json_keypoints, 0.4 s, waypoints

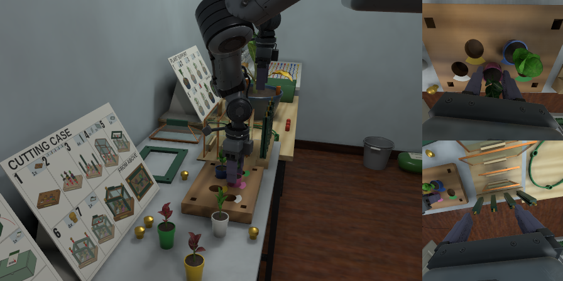R 290 -303 276, 0 0 -100, 0 -100 0, 94. L 324 -11 62, 0 0 -100, -18 -98 0, 42. Base. Camera 182 961 571, 20 -90 -38, -97 -23 3
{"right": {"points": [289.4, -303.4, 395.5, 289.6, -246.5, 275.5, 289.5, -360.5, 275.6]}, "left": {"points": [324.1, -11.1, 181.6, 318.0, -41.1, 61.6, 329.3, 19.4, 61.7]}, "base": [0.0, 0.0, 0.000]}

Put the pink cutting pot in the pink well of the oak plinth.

{"right": {"points": [289.5, -303.4, 395.4, 289.7, -246.6, 275.4, 289.6, -360.6, 275.5]}, "left": {"points": [324.0, -10.8, 180.6, 316.6, -49.0, 60.6, 330.7, 27.4, 60.6]}, "base": [-0.2, -0.1, 0.000]}
